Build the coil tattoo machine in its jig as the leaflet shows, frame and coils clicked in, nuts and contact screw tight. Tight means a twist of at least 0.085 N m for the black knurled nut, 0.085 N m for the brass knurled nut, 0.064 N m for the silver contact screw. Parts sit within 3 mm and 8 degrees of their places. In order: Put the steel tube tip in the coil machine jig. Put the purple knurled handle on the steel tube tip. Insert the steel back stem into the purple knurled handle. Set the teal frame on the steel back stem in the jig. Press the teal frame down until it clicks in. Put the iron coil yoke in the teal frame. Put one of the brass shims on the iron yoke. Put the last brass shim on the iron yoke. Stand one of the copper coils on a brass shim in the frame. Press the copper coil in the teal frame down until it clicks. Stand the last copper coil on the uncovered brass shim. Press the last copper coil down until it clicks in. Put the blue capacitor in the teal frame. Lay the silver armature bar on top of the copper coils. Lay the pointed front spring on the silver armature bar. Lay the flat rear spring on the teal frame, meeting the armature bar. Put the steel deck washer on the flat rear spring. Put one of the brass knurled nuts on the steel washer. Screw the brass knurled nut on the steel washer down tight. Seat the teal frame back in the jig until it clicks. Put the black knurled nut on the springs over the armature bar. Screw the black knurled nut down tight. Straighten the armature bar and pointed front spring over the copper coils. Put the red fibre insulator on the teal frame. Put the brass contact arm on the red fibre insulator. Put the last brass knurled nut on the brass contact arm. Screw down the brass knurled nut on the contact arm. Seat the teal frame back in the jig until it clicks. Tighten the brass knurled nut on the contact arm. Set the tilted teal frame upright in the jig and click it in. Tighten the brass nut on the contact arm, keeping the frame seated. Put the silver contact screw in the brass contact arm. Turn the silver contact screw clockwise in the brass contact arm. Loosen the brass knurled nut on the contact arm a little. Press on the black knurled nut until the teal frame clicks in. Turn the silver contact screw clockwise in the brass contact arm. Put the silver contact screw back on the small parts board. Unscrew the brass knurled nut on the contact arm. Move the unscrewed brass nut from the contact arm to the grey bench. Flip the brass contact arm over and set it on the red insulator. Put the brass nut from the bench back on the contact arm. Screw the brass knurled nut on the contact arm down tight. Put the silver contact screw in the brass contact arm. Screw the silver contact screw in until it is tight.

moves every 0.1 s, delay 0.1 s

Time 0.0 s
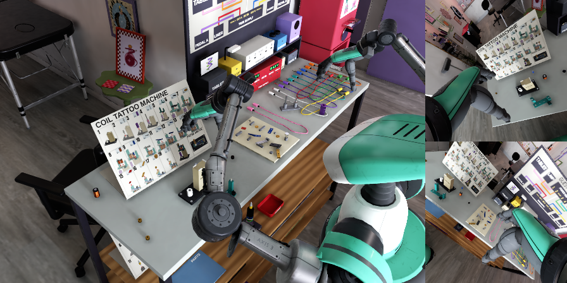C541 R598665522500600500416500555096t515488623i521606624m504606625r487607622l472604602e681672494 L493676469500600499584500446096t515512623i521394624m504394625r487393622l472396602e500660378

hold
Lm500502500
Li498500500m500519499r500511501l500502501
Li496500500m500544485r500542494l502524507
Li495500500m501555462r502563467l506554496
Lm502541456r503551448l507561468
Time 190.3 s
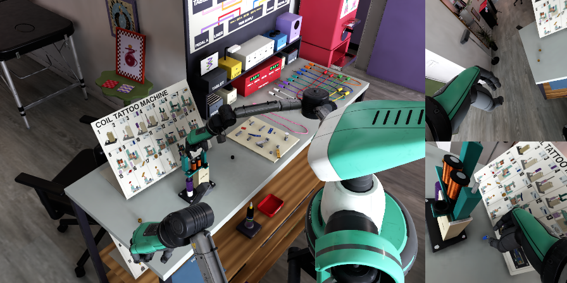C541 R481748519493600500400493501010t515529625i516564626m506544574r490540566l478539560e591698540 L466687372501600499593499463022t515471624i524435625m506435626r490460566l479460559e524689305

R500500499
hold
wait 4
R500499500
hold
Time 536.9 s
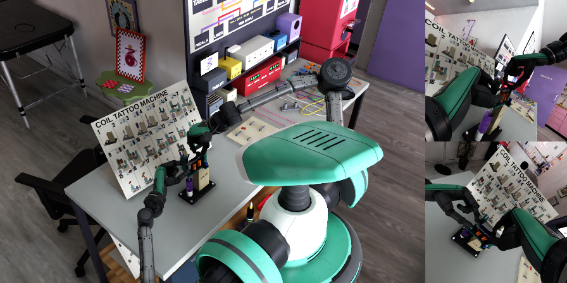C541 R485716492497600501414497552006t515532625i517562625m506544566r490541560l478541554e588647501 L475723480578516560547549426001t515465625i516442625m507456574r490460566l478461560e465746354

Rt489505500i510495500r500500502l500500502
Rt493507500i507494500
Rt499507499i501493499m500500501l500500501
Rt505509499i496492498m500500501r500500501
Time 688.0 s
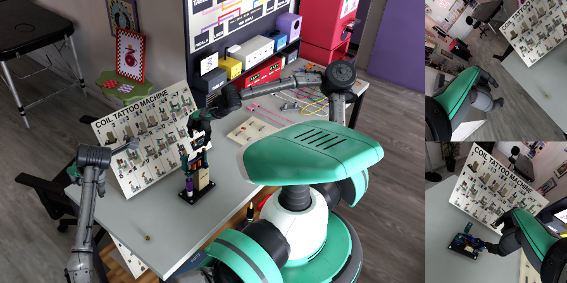C541 R484708499490599488425501567031t515515625i515579625m506544574r490540566l479539559e591650503 L421687423500600498561499421017t515475624i515431626m507456574r490460566l479461559e442676329

R482508474497500502500i500501500e478495498
R488513482498500502500e484501501
R494517491
R498517497
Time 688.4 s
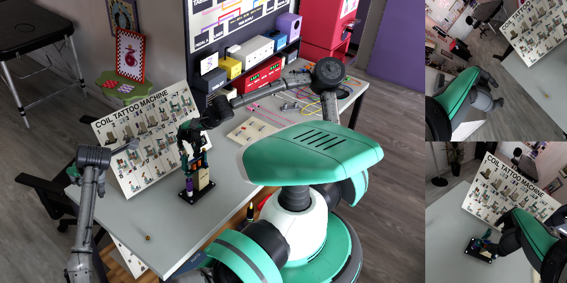C541 R476711488487598485425501566032t515515625i515579625m506544574r490540566l479539560e583648502 L421687423500600498561499421017t515475624i515431626m507456574r490460566l479461559e442676329

R500516500
R500512500
R500507500
hold
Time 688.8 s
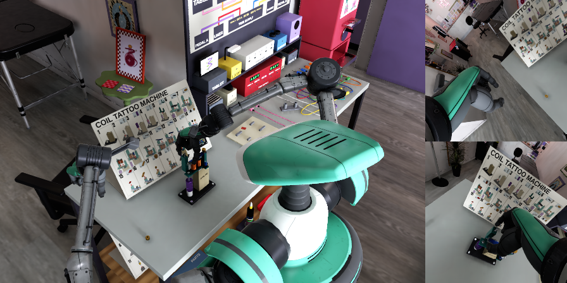C541 R476717487487598485425500566032t515515625i515579625m506544574r490540566l479539560e580649502 L421687423500600499561499421017t515475624i515431626m507456574r490460566l479461559e442676329

R501500500
hold
hold
R499499501
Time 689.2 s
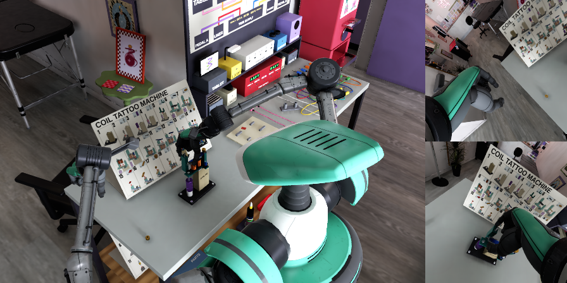C541 R476718487487598484425500566032t515515625i515579625m506544574r490540566l479539560e580649502 L421687423500600499561499421017t515475624i515431626m507456574r490460566l479461559e442676329

R498499502
R498500502
R498500501
R498500501
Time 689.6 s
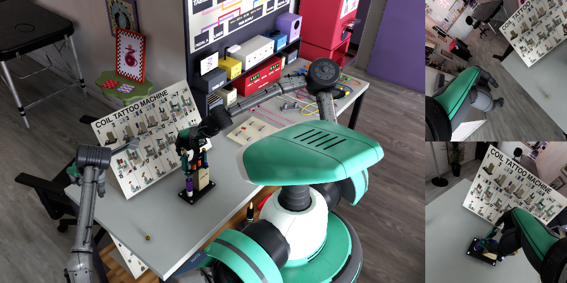C541 R475718487487598485425500566032t515515625i515579625m506544574r490540566l479539560e580649502 L421687423500600499561499421017t515475624i515431626m507456574r490460566l479461559e442676329

R498500501
R499500501
R499500501
hold
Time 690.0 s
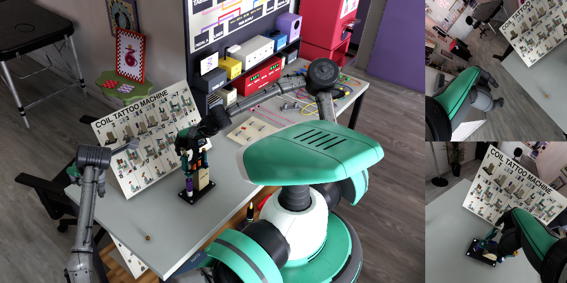C541 R475718488487598485425500566033t515514625i515579625m506544574r490540566l479539560e580649502 L421687423500600499561499421017t515475624i515431626m507456574r490460566l479461559e442676329

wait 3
R499499501
R498499502t500502500
hold
hold
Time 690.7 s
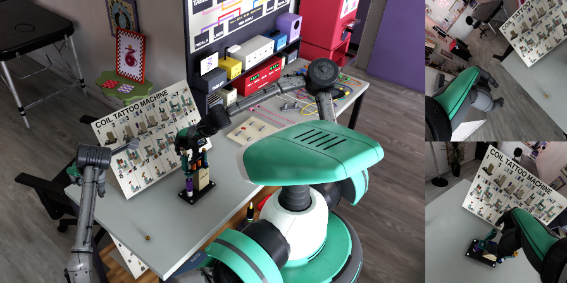C541 R474718488487598485425500566034t515512625i515579625m506544574r490540566l479539560e579649502 L421687423500600499561499421017t515475624i515431626m507456574r490460566l479461559e442676329

Rt501504499
hold
R500500500t500502500i500497500
R501500499t500504500r500500499
R503500498t500509500i501492499m500500498r500500498l500500499
R504500497t501515498i502487498m500500497r500500497l500500497
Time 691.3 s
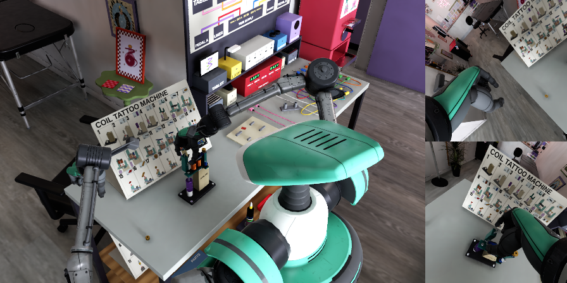C541 R474718488487598485425500566032t515513624i515577625m506543574r490540566l479539560e579649502 L421687423500600499561499421017t515475624i515431626m507456574r490460566l479461559e442676329

R504500497t501517497i502486497m500500497r500500497
Rt501514498m500500497r500500497l501500497
Rt499499501i498506501m500500503r500500502l500500502
Ri498507501r500500502l500500502
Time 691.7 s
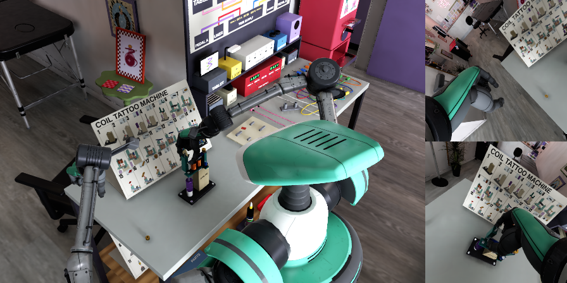C541 R476718487487598485425500566021t516521624i516570624m506544571r490540562l479539556e580649502 L421687423500600499561499421017t515475624i515431626m507456574r490460566l479461559e442676329

Ri498507501m500500503r500501503
Rt499500500i500502500r500500502l500500501
Rt500503500i501498500r500500501l500500501
Rt500509499i501492499m500500499r500500499l501500500
Rt501515497i501486498m500500497r500500497l501500498
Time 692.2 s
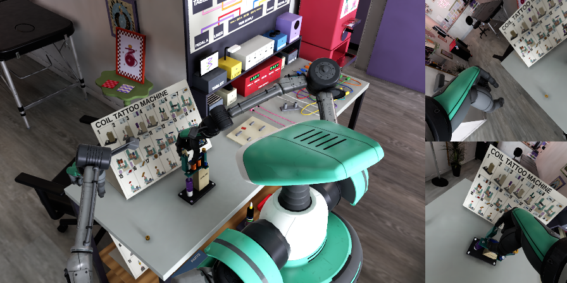C541 R476718487487598485425500566026t515518625i515576625m506543574r490540566l479539559e580649502 L421687423500600499561499421017t515475624i515431626m507456574r490460566l479461559e442676329

Rt502519496i502484497m500500497
Rt500501500i500501501m500500501r500500501l500500501
Rt500498500
Rt499494501
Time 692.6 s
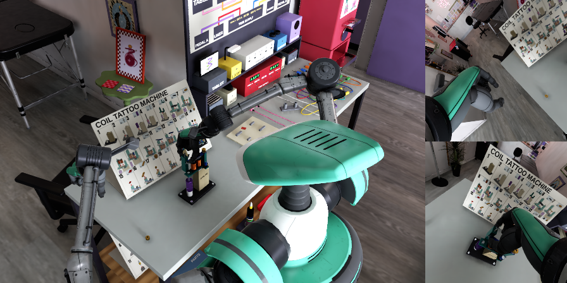C541 R476718487487598485425500566017t516525624i516571625m506543573r490540565l479539558e580649502 L421687423500600499561499421017t515475624i515431626m507456574r490460566l479461559e442676329

Ri499501500
Rt500499500
Rt500499500i500502500
Rt500497500i500503500
hold
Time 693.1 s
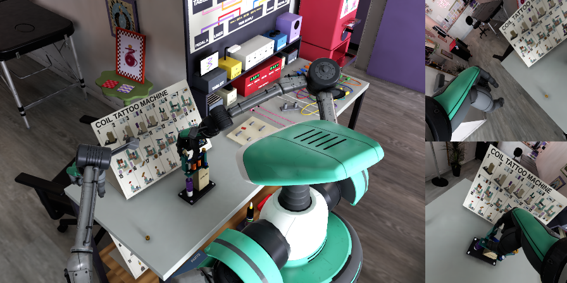C541 R476718487487598485425500566023t515520624i515574626m506543574r490540566l479539559e580649502 L421687423500600499561499421017t515475624i515431626m507456574r490460566l479461559e442676329

hold
hold
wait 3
R499492499
R498485498500498499500
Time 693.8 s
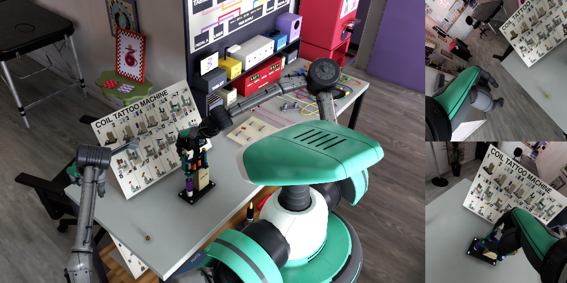C541 R476718487487598484425500566027t515518625i515576626m506543574r490540566l479539559e580649502 L421687423500600499561499421017t515475624i515431626m507456574r490460566l479461559e442676329

R498485497503495498500
R498492497506491496500t500504500i500496500
R496496497508488494500t500506500i500494500e491501500
R495496496509487494500t500506500i500493500e489505502
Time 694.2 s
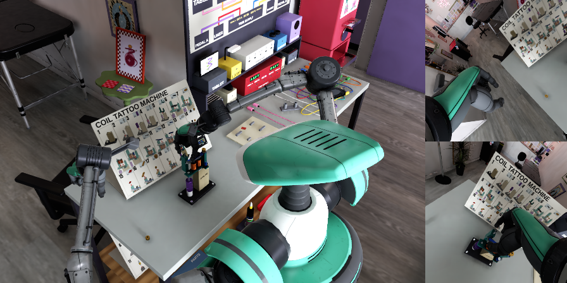C541 R475713486492599489420500560024t515520625i515574626m506543574r490540566l479539559e580647501 L421687423500600499561499421017t515475624i515431626m507456574r490460566l479461559e442676329

R496497496510487494500t500505500i500493500e489503501
R497498495511486494500t500505500e490498498
R499499495511486494500t500501499i500497499e492497497
R500500494511486495500t501506499i501492498m500500499r500500499l500500499e494502500 Le501498498
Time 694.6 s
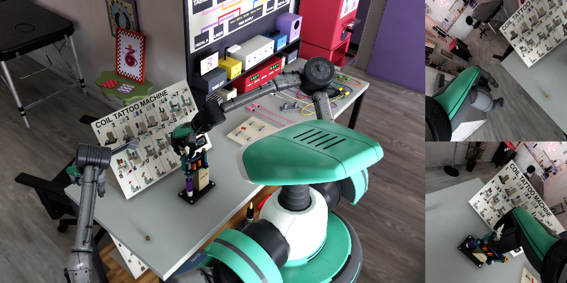C541 R473712485501600502410500543014t515526625i515566626m506543574r490540566l479539559e575647501 L421687423500600499561499421017t515475624i515431626m507456574r490460566l479461559e442676329

R501500494511486497500t500502500i500499500m500500501r499500500l500500501e497506503
R503501495511486497500m500500501e499504503
R504502495510488497500r500500501l500500501
R503502495509489498500
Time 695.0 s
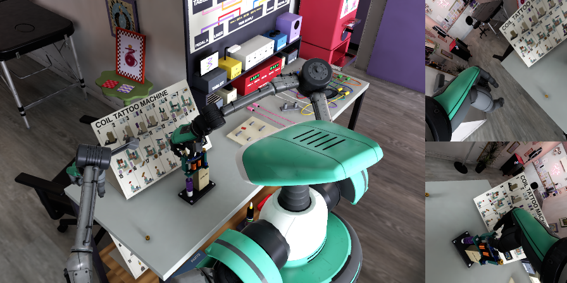C541 R474712484504598518403500525010t515529624i515565626m506543574r490540566l479539560e574649502 L421687423500600499561499421017t515475624i515431626m507456574r490460566l479461559e442676328

R502502496507491498500
R502501497505493499500
hold
R500500500501499500500
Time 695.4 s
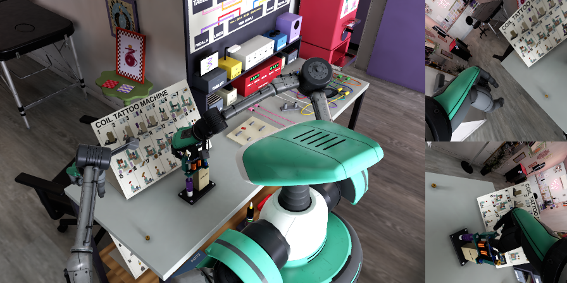C541 R475713482504596528401500513011t515528624i515565626m506543574r490540566l479539560e573648501 L421687423500600499561499421017t515475624i515431626m507456574r490460566l479461559e442675328

hold
R500500500
hold
R501502500
R501506501
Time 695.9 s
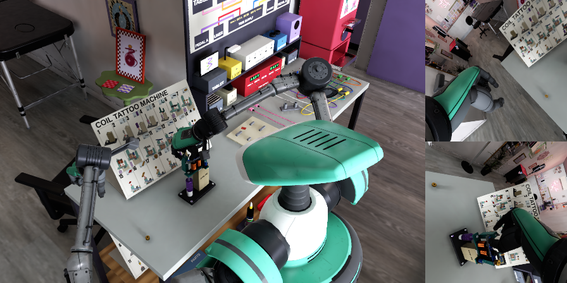C541 R475713482504596528401500513011t515528624i515565626m506543574r490540566l479539560e573647501 L421687423500600499561499421017t515475624i515431626m507456574r490460566l479461559e442675328

R501510501
R501512501
R502512501
R502511501
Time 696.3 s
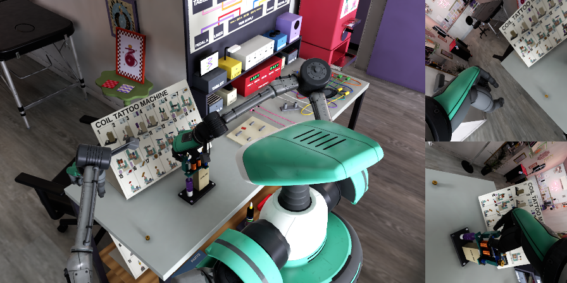C541 R475717483504596528401500513011t515528624i515565626m506543574r490540566l479539560e573648501 L421687423500600499561499421017t515475624i515431626m507456574r490460566l479461559e442675328

R501508500
R500504500
hold
hold
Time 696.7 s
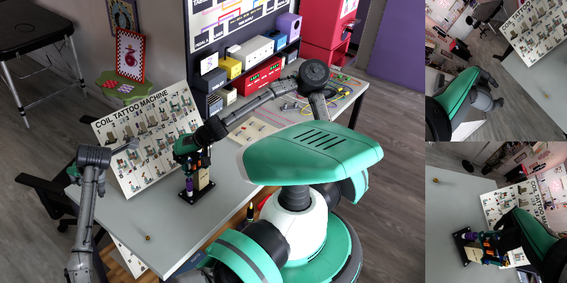C541 R476720483504596528401500513011t515528624i515565626m506543574r490540566l479539560e572649502 L421687423500600499561499421017t515475624i515431626m507456574r490460566l479461559e442675328

hold
Rt500501500i500498500
Rt500506499i500494499m500500499r500500499l500500499
Rt500503500i500497500m500501500r499500500
Rt500504499i500496499r500500499
Rt500508498i501491498m500500498r500500498l501500498
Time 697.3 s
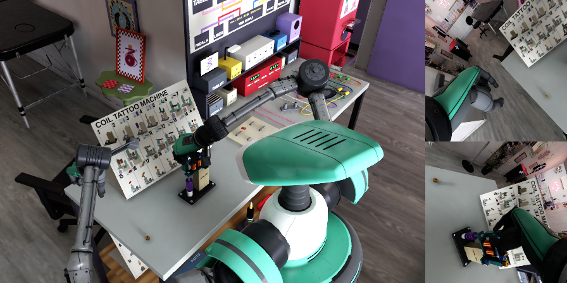C541 R476720483504596528401500513005t515532624i515561625m506544574r490540566l478539559e572649502 L421687423500600499561499421017t515475624i515431626m507456574r490460566l479461559e442675328

Rt500501500i500498500m500499500r501500500l501500500
Rt500505499i501495499m500500499r500500499l500500499
R501499500t500508498i501491497m500500497r500500497l500500498
Rt500506498i501494497m500500497l501500497
Rt500504499i501495498m500500497r500500497l501501497
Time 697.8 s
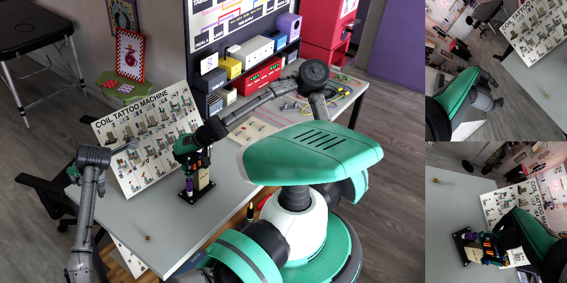C541 R476720483504596528401500513000t516535624i516558625m506544572r490540564l479539558e572649502 L421687423500600499561499421017t515475624i515431626m507456574r490460566l479461559e442675328

Rt499502500i500497500m500500497r500500497
Rt499500500i500499500m500500497r500501498l500501498
R501501500i500499500l500501499
R502501499t499499500i500499500r500501501l500500501
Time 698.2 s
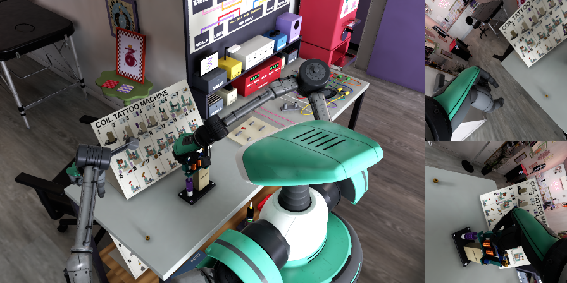C541 R476720483504596528401500513000t516536624i516557625m507544568r490540560l479540554e572649502 L421687423500600499561499421017t515475624i515431626m507456574r490460566l479461559e442675328

Rt499499500m500500501
Rt499498501i500499500m500500502r499500502l500499502
Rm500500503r499500502
Ri500499499l500500502
Rt500499500i500502500m500499504r500499503l500499504
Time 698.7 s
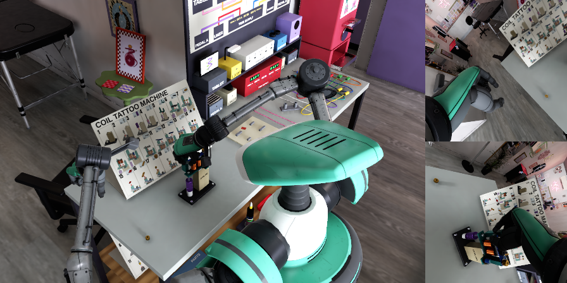C541 R476720483504596528401500513003t515534624i516559626m507544570r490541562l479540556e573649502 L421687423500600499561499421017t515475624i515431626m507456574r490460566l479461559e442675328

R502500500t500499500l501499503
R502501500i500502500m500500502r500500502l500500502
Rm500501501r500500501
Rr500500501
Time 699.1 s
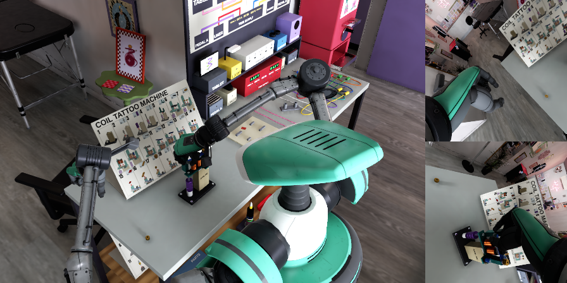C541 R477720483504596528401500513004t515533624i516562626m507543574r490540565l479539559e573649502 L421687423500600499561499421017t515475624i515431626m507456574r490460566l479461559e442675328

Rt500501500l501500500
Rt500505500
hold
Rt500505500
Rt500505500
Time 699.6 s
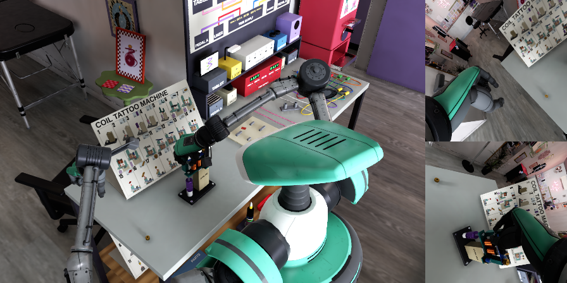C541 R477720483504596528401500513002t515536624i516563626m507544574r490540566l479539560e573649502 L421687423500600499561499421017t515475624i515431626m507456574r490460566l479461559e442675328

hold
Rt500502499i500496499
Rt500503498i501494498m500500497r500501498l500500498
Rt500504498i501493498r500500497
Ri501494499m500500497r500500497l500500497
Rm500500497r500500497
Rr500501498l500501498
hold
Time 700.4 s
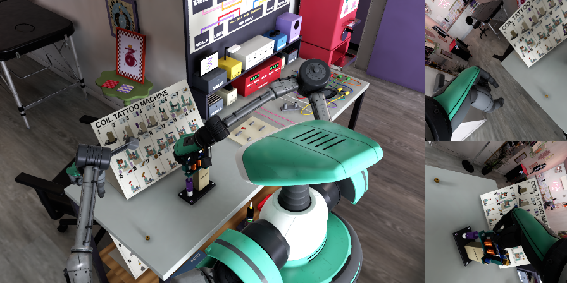C541 R476720482504596528401500513000t516539624i516561626m507544570r490540562l479539556e573649502 L421687423500600499561499421017t515475624i515431626m507456574r490460566l479461559e442675328

hold
R501500500
R502500500
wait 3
Rt499504499i501493498m500500499r500501499l501500499
R502500499t499505499i501492498m500500498r500501498
Rm500500497r500501498l500500498
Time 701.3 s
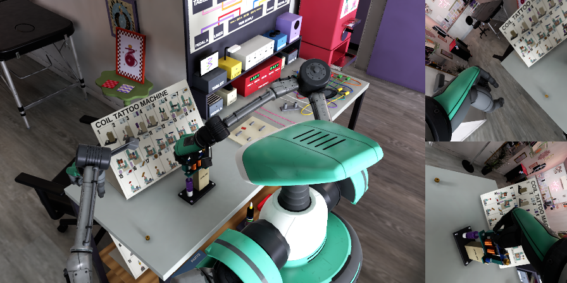C541 R477720482504596528401500513000t516540624i516561626m507544569r490541561l479540555e573649502 L421687423500600499561499421017t515475624i515431626m507456574r490460566l479461559e442675328

Rt499505498r500501498l500501498
Ri501491497m500500498r500501498
R502499501
Rm500500499l500500499
Rt499503499
R502500500
R503500500
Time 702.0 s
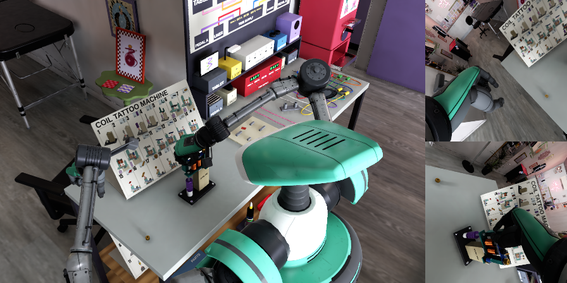C541 R477720482504596528401500513000t516542623i515562626m507544565r490543558l478541552e573649502 L421687423500600499561499421017t515475624i515431626m507456574r490460566l479461559e442675328

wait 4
R503499500
hold
hold
Rt500501500
